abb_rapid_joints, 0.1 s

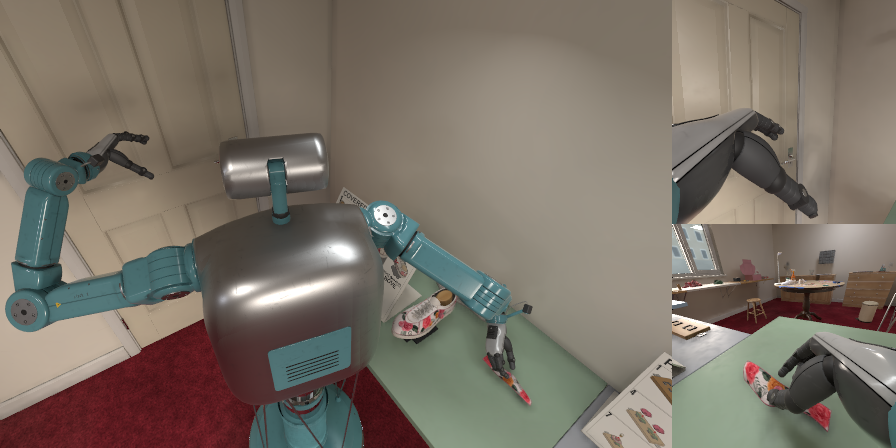R joints -61 37 35 75 54 -99 -145, -227 -578 36, -64 -26 -73, -40 92 2, 12, tips 15 27 124, 16 66 125, 6 44 74. L joints 34 68 24 126 99 -68 52, 397 275 563, 28 -76 -59, -91 -2 -41, 96, tips 15 12 123, 21 -106 124, 4 -106 125. Torso joints 350. Base. Camera -525 97 1038, 71 -27 -65, -34 -94 2
T_ROB_R: MoveAbsJ [-61.0,37.4,35.5,74.6,54.4,-98.8,-145.4], vmax, fine, tool0;
T_ROB_R: g_MoveTo 12.5;
T_ROB_R: Set_thumb [15.0,27.5,124.0];
T_ROB_R: Set_index [15.6,66.4,125.0];
T_ROB_R: Set_middle [6.3,43.6,73.9];
T_ROB_L: MoveAbsJ [34.2,67.9,23.8,126.3,98.6,-67.9,51.8], vmax, fine, tool0;
T_ROB_L: g_MoveTo 96.0;
T_ROB_L: Set_thumb [15.1,11.9,123.1];
T_ROB_L: Set_index [21.2,-105.6,124.3];
T_ROB_L: Set_middle [4.1,-106.2,125.3];
Set_torso [349.6];
Set_base [0.0,0.0,0.0];

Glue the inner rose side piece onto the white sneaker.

T_ROB_R: MoveAbsJ [-58.8,37.6,33.7,72.1,53.7,-97.6,-145.8], vmax, fine, tool0;
T_ROB_R: g_MoveTo 12.4;
T_ROB_R: Set_thumb [15.2,27.5,124.0];
T_ROB_R: Set_index [15.5,66.3,124.9];
T_ROB_R: Set_middle [6.3,43.6,74.0];
Set_base [-0.1,0.0,0.0];
